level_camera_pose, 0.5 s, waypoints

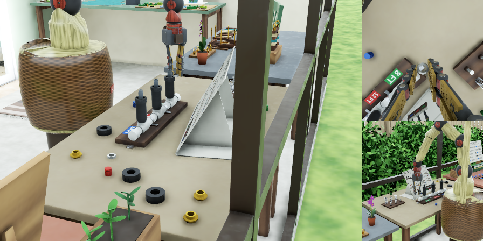R -28 505 1749, 1 100 0, 89 -1 46, 24. Base. Camera 633, 0 38 92, 100 1 0
R493626687501600500589499546024 B500500500

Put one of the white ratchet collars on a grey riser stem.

R485606667500600500558500582014
